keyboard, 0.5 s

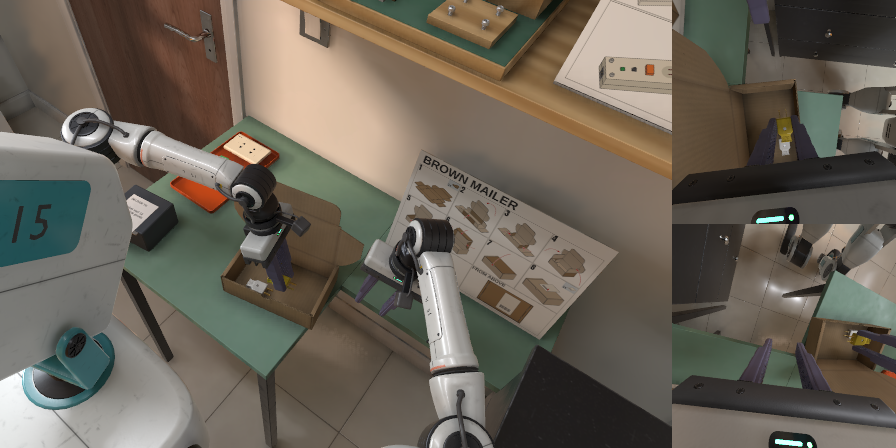R 149 819 444, -19 98 8, -90 -21 39, 44. L -34 845 505, 20 97 -11, -36 -3 -93, 27. Base. Camera 955, 7 79 61, 100 -9 0

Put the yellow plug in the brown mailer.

L> d14 f72 s1 e2 x27
